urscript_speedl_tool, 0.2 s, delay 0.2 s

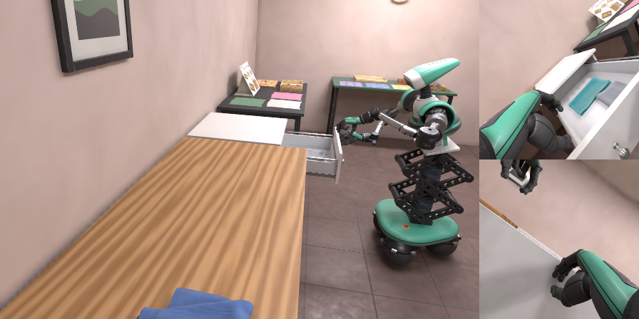R 727 805 2270, -79 62 2, -62 -79 3, 12, tips 15 33 124, 24 60 126, 7 60 125, -10 40 66, -22 39 59. L 655 660 2037, -30 94 16, 82 34 -47, 46, tips 15 -16 125, 24 -77 125, 6 -78 125, -10 -40 66, -21 -39 60. Base. Camera 1540, 1 39 92, 100 -3 0

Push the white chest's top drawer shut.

speedl(in_tool([-0.014, 0.057, 0.073, -0.06, 0.01, 0.01]), a=5) # right
rq_move(214) # right
set_thumb([0.000, 0.000, 0.000]) # right
set_index([0.000, 0.000, 0.000]) # right
set_middle([0.000, 0.000, 0.000]) # right
set_ring([0.000, 0.000, 0.000]) # right
set_little([0.000, 0.000, 0.000]) # right
speedl(in_tool([0.000, 0.000, 0.000, 0.00, 0.00, 0.00]), a=5) # left
rq_move(131) # left
set_thumb([0.000, 0.000, 0.000]) # left
set_index([0.000, 0.000, 0.000]) # left
set_middle([0.000, 0.000, 0.000]) # left
set_ring([0.000, 0.000, 0.000]) # left
set_little([0.000, 0.000, 0.000]) # left
set_base([0.000, 0.000, 0.00])
